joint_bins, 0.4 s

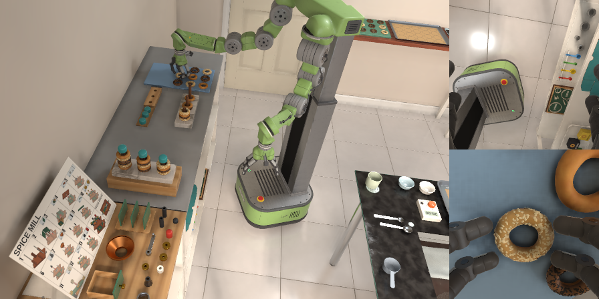R joints 24 22 37 36 141 117 2, 568 -413 19, 0 0 -100, -42 91 0, 51, tips 19 -34 133, 18 33 132, -18 33 132, -18 -33 132. L joints 44 -24 68 66 125 142 -112, 351 457 63, 0 0 -100, 97 -23 0, 126, tips 18 74 147, 18 -74 147, -18 -74 147, -18 74 147. Torso joints 769. Base. Camera 878 1526 1311, -22 -68 -70, -97 25 7

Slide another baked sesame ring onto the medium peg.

128 129 124 128 131 123 131 82 128 131 126 128 125 128 128 123 128 128 131 128 128 128 128 128 128 128 128 255 128 128 128 128 128 128 128 128 128 128 128 128 128 128 128 128
